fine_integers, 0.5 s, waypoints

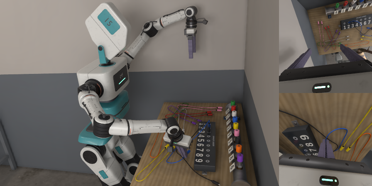R 537 -220 834, 12 42 -90, -96 27 -1, 3. L 517 323 1216, 0 0 -100, 0 -100 0, 128. Base. Camera 746 -1303 1659, -33 86 -39, 94 31 -11
53729,-22012,83380,-16670,21929,3768,271,51728,32292,121591,31406,1,-4,12800,0,0,0

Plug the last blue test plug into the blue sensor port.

49121,-28796,83380,-12786,24088,2906,16,51714,32274,121602,31413,8,-2,12800,-1,-1,0
